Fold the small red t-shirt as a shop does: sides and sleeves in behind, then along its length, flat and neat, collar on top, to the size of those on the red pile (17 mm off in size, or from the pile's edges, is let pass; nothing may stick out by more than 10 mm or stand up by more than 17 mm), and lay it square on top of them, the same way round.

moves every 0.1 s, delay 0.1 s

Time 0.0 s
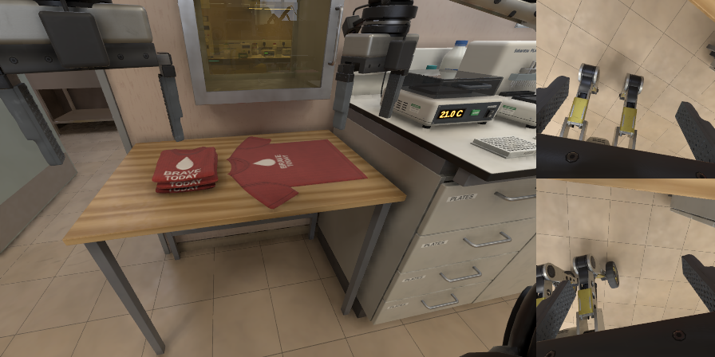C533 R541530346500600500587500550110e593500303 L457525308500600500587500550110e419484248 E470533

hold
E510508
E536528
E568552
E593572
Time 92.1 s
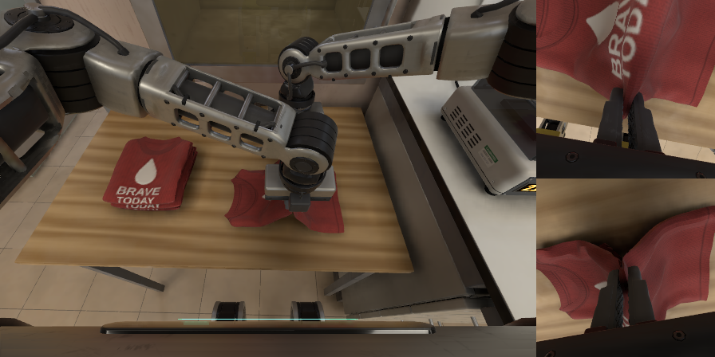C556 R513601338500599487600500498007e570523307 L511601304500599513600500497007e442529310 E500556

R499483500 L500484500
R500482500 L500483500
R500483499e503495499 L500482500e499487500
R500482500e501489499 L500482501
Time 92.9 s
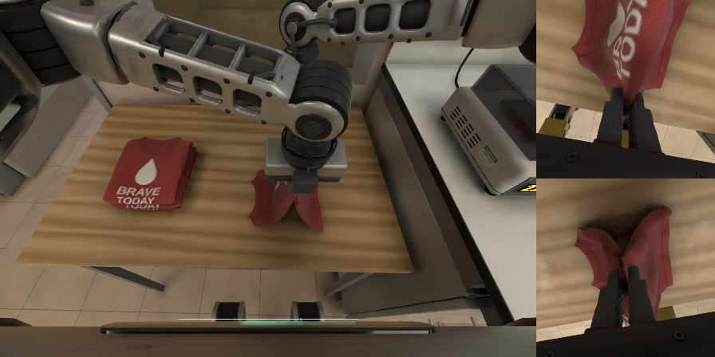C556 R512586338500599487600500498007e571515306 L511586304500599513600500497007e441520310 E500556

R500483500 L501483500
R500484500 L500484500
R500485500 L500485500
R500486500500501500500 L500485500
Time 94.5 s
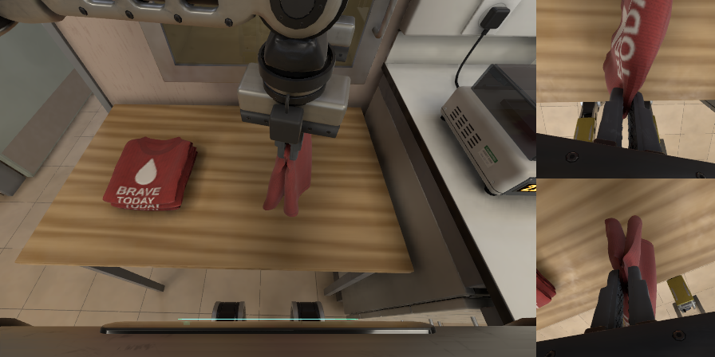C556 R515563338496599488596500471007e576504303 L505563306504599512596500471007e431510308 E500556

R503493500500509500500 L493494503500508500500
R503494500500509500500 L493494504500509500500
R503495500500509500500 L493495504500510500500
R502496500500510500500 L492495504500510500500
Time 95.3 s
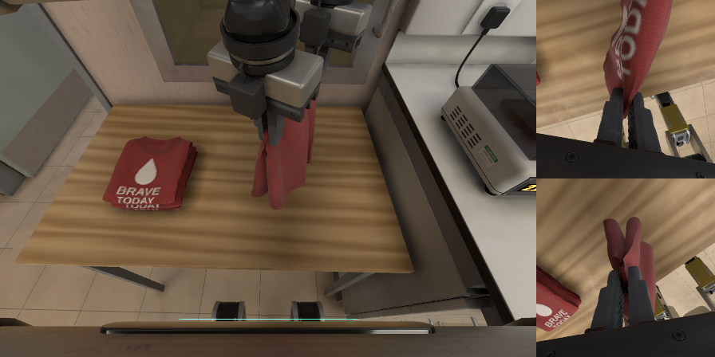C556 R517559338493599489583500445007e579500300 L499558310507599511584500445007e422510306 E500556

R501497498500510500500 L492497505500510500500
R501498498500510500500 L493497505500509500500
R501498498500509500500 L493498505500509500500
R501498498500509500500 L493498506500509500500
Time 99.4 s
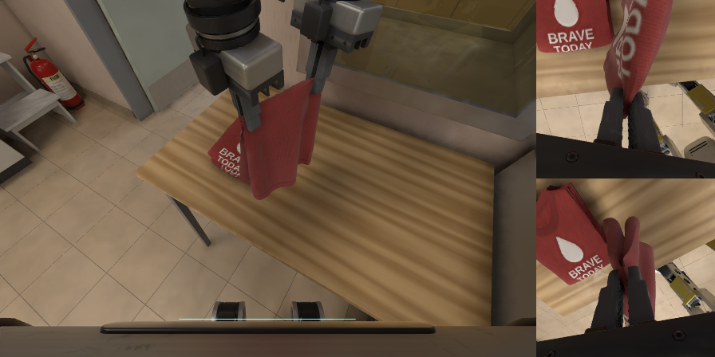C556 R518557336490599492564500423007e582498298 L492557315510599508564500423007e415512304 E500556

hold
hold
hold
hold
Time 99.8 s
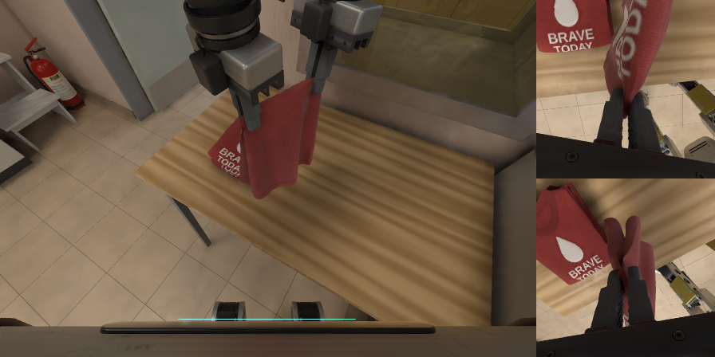C556 R518557336490599492564500423007e582498298 L492557315510599508564500423007e416512304 E500556

hold
hold
hold
hold
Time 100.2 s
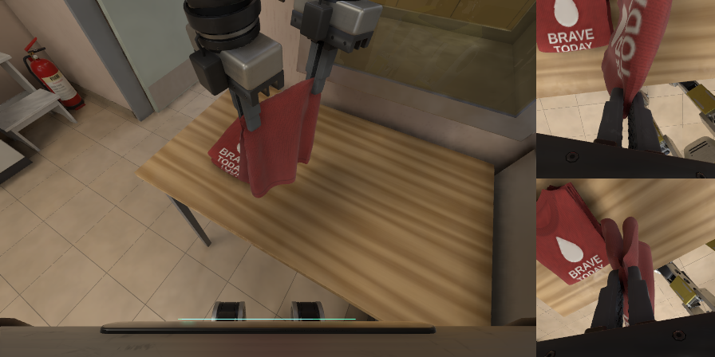C556 R518557336490599492564500423007e582498298 L492557315510599508564500423007e416512304 E500556

hold
hold
hold
hold
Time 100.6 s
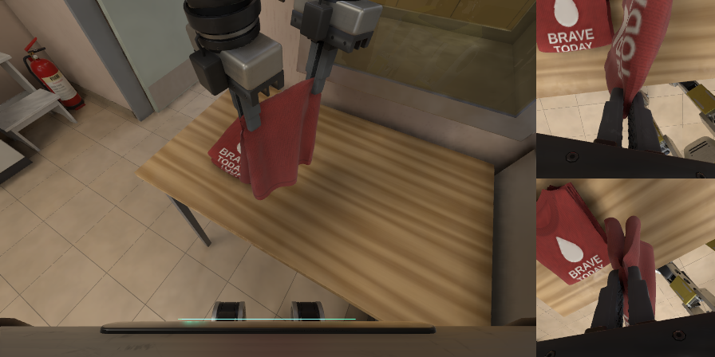C556 R518557336490599492564500423007e582498298 L492557315510599508564500423007e416512304 E500556

hold
hold
hold
R500500502500502500500 L498500503500502500500
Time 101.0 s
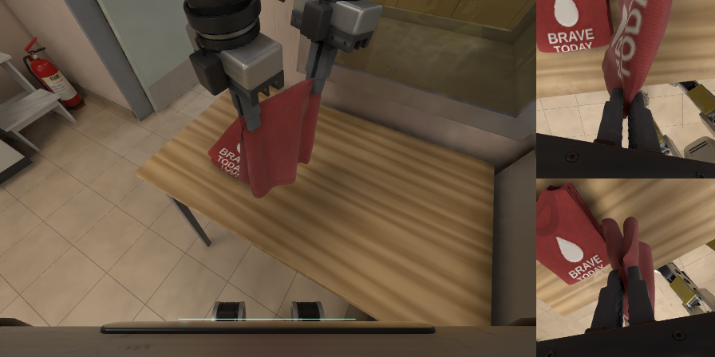C556 R518557336490599492564500423007e582498298 L492557315510599508564500423007e416512304 E500556

R499499503501504501500 L496500507501505500500
R499500504501505501500 L495500509501506500500
R499499504501505501500 L495500509501506500500
R499500504501506501500 L494499510501506501500
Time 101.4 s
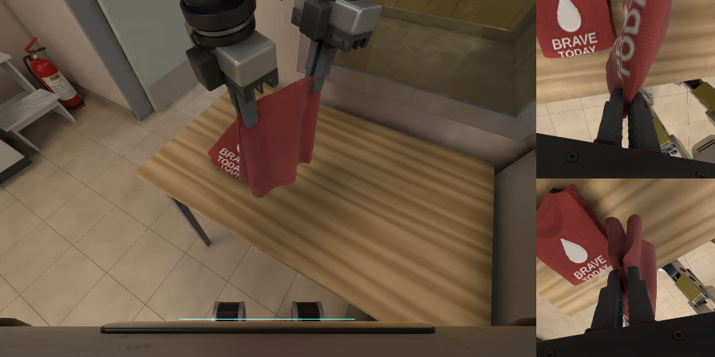C556 R518557338489599493559501419007e582498298 L490557318510599509558501419007e414513303 E500556

R499500505501506501500 L494499511501506501500
R499500506501507500500 L495500512501506501500
R498499506502507500500 L495500513502507501500
R498499506502507501500 L494500513502507501500
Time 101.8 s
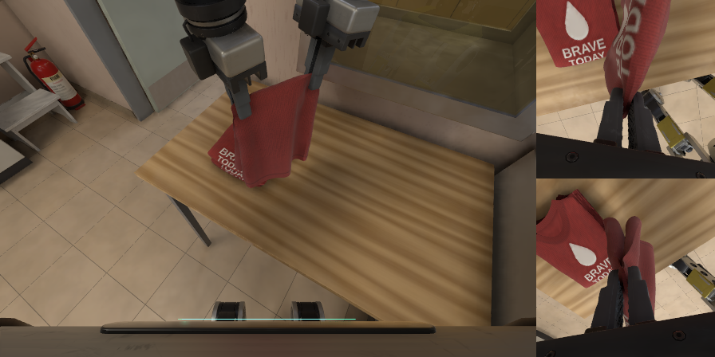C556 R517557340488599496550503414007e581498298 L488557323510599509550503414007e413514303 E500556

R499499505502508501500 L494499514502507501500
R499500506502508501500 L494499515502508501500
R498500507502508501500 L494500515502508501500
R498500507503508501500 L494500516502508501500
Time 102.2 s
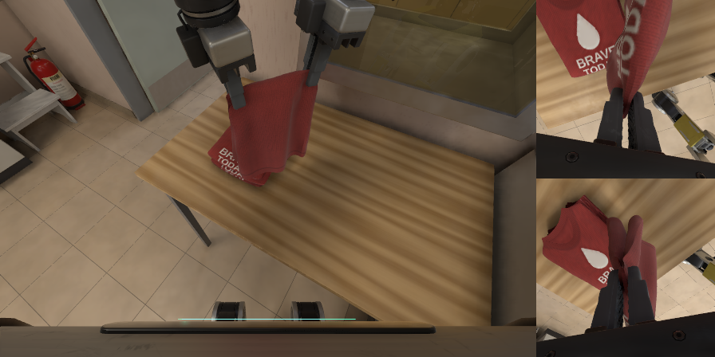C556 R517556343486599501540506409007e581498298 L485556329509599511540506408007e412514303 E500556

R499499507503509501500 L495500517503508502500
R499499507503509501500 L495500517503509502500
R498500508503509501500 L495500517503509501500
R498500508503509501500 L495500518503509500500
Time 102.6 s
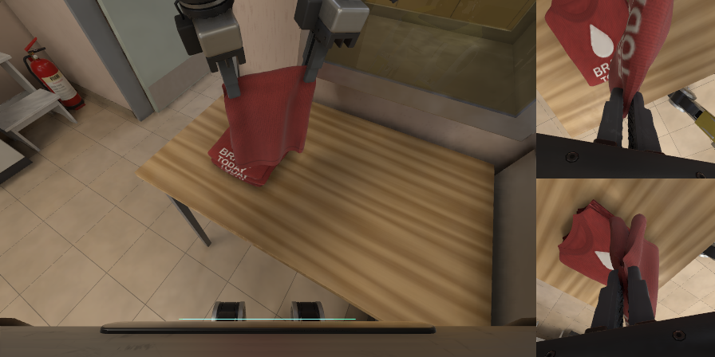C556 R516556346485599507528511404007e581497298 L483556336509599513527511404007e412515303 E500556

R499500508503509500500 L496499518503509501500
R499500508504509500500 L497499518504509501500
R499500508504509501500 L497500518504509501500
R498500508504509501500 L497500519504509501500e501498500
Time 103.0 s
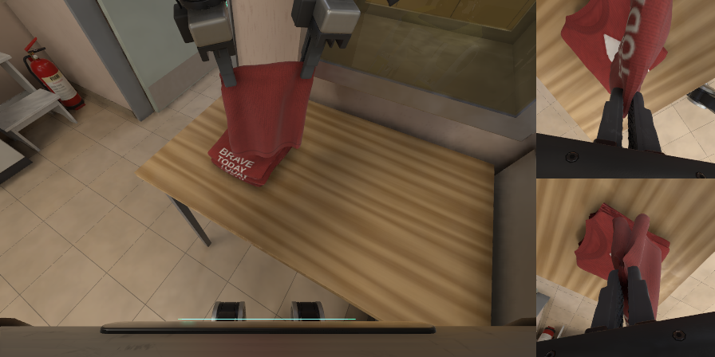C556 R516556349486598514514516402007e580496298 L482556344510598517514516402007e413516303 E500556

R498500508503509500500 L497500519504509500500
R499499508504509500500e494493499 L498499519504509500500
R499499509504509500500 L498500519504509500500
R499500508504509500500 L499500520504509500500
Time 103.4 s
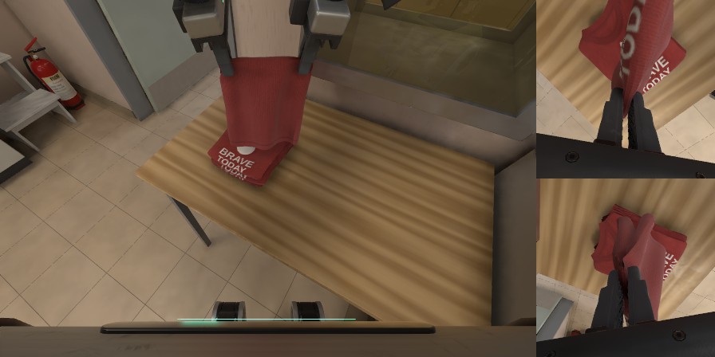C556 R515556353488597521501521402007e578494298 L480556353512597521501521402007e414516304 E500556

R498500509504510500500 L499500520504509500500
R499500509505510499500 L499500520505510500500
R499500509505510499500 L499500520505510500500
R499500509505509499500 L500500520505509500500
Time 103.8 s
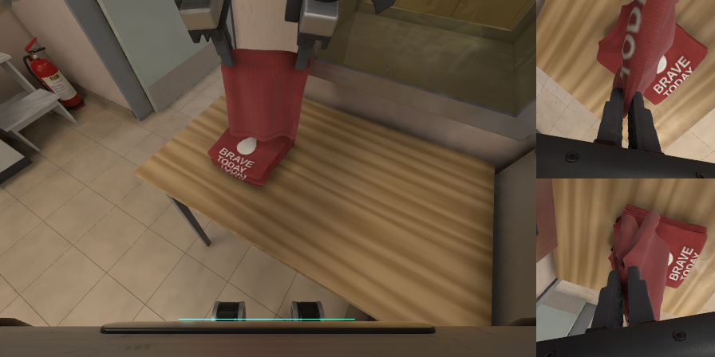C556 R514556356492596527488526404007e576492298 L480556360515596524488526404007e415516304 E500556

R499501509505509499500 L501500520505509499500
R499501509505509499500 L501501520505508499500
R499500510505509499500 L501501520506508499500
R499500510505508498500 L502500519506508499500
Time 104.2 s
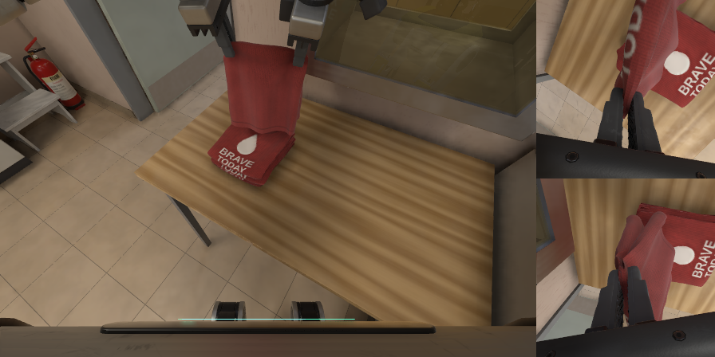C556 R514556361498593536475534410007e571491299 L480557370520593529475534409007e418519305 E500556

R500500510505507498500 L502500518505507499500
R501500510505506498500 L503500517505506498500
R501501510504506498500 L504501517505506498500e507500503
R501501509504505498500 L504501516504505498500
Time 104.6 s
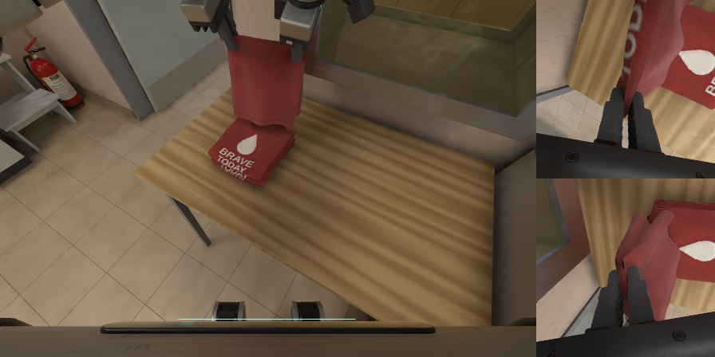C556 R514557365505590542467541415007e566490299 L482557378525590534466541415007e421520306 E500556

R502501509504505498500 L503500515504504498500
R502501510504504499500 L504501514505504498500
R502502510504504498500 L504502514505504499500
R503503509504503498500 L504503513504503499500
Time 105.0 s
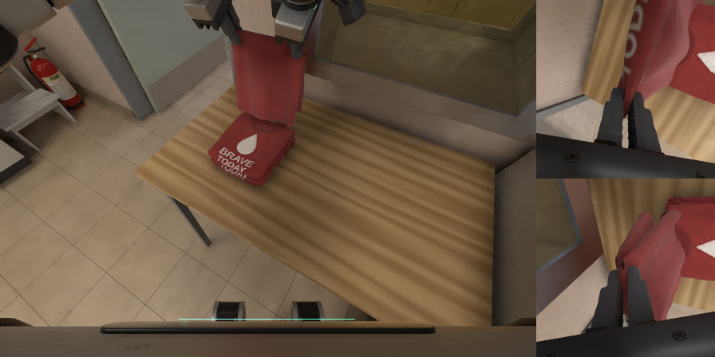C556 R515557370510588547462547420007e563491300 L484557385530587538462548421007e424521307 E500556

R503503509504503498500 L504503512504503498500
R503502510504503498500 L504503512504503498500
R502503509504502498500 L504502512504502498500
R502503508504502498500 L504502510503501498500
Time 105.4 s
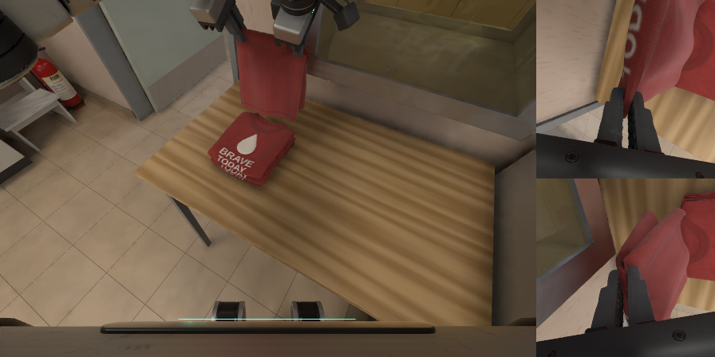C556 R516558374515585551460553425007e560492301 L485558390534584541460553425007e427523308 E500556

R503502508503502499500 L504502509503502499500
R503502507503502499500 L503503509503502499500
R503502506502501499500 L503502508503501499500
L502501504
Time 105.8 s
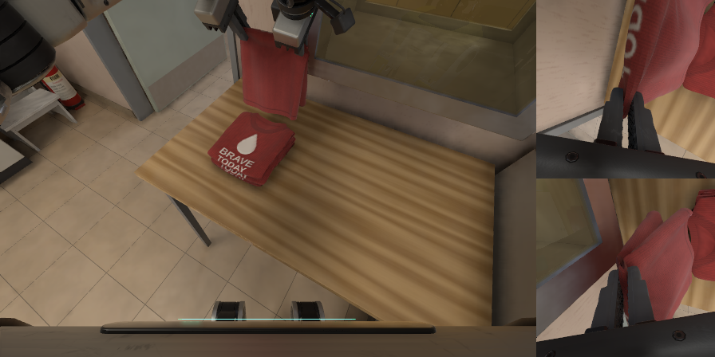C556 R517560377519582554459557428007e559493302 L487560394537582544459557428007e430524309 E500556

R500500501501500499500
hold
R500500500
hold
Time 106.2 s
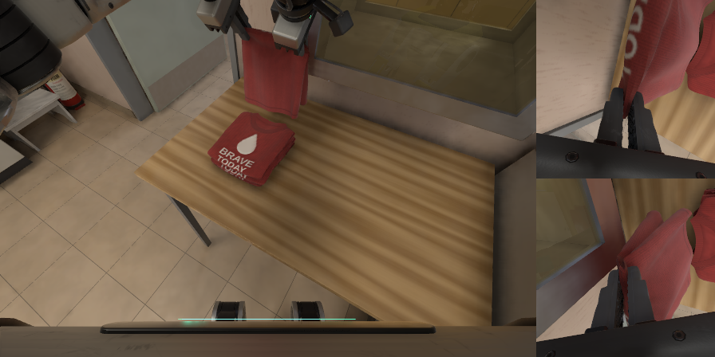C556 R517560377519581555460558429007e559493302 L487560395537581545459557429007e430524309 E500556

hold
hold
R501500500
hold
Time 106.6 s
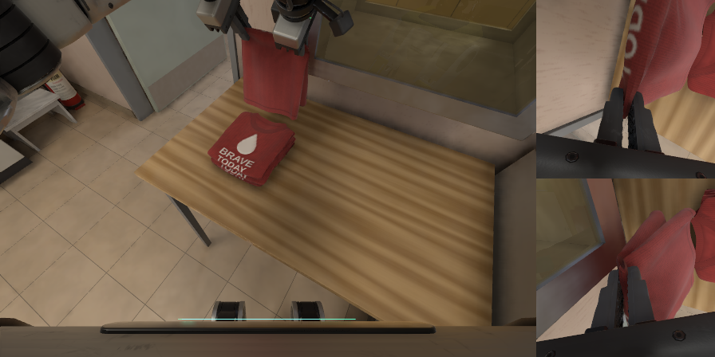C556 R517560377519581555460558429007e559493302 L487560395537581545459557429007e430524309 E500556

hold
hold
hold
hold
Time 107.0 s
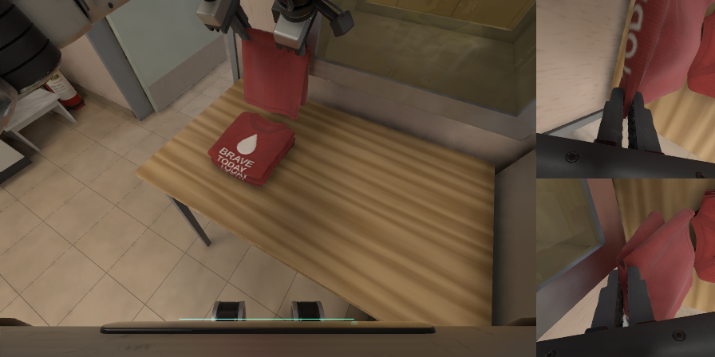C556 R518560377519581555460558429007e559493302 L487560395537581545459557429007e430524309 E500556

hold
R501501502 L501501502500500499500
R502503504501500500500 L502503504501500499500
R503504505502500499500 L503505505502500499500
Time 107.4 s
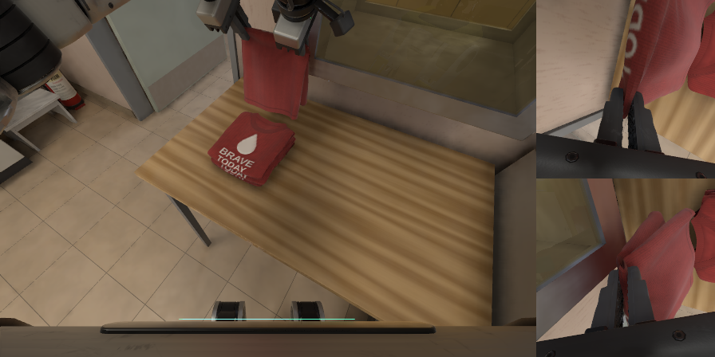C556 R518560378519581555460558429007e559494302 L487560395538581545460558429007e431525309 E500556

R503504504 L503505505502500499500
R502504504502500499500e501505503 L503504504502500499500
R503505505502500499500e503508504 L503505504502500499500
R503506504502500499500 L502506504502500499500
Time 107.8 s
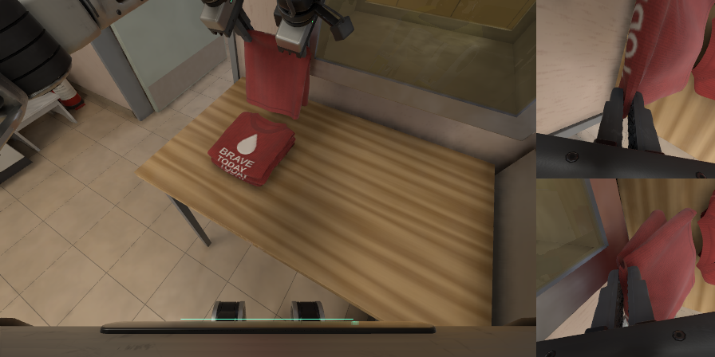C556 R519562380520579557461560431007e559496303 L489562397539579547461560431007e432526309 E500556

R502507504502500499500 L502507504
R501507503502500499500 L501506503502500499500
R501507502 L501507502
R500508500502500499500 L500508501502500499500
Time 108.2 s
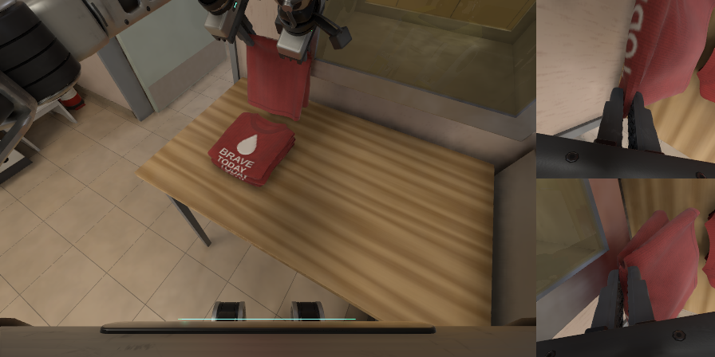C556 R520565382522578559462563432007e559498304 L489565399540578549461563432007e432529309 E500556

R500509500e501508503 L501509500
R500510500502500499500e503511504 L499510500501500499500
R500511500e502510503 L500511500501500499500
R499511499501500499500 L500511499502501499500
